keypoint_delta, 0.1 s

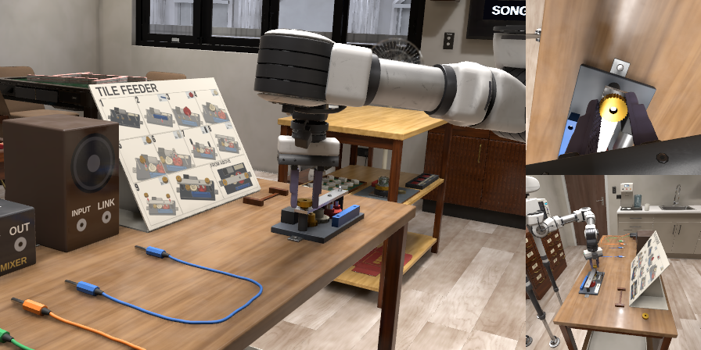R 94 303 1139, 0 100 -1, -100 0 -3, 29. Base. Camera 373, 1 22 98, 100 -5 0

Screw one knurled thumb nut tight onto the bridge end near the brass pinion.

R500500500471500499529500501
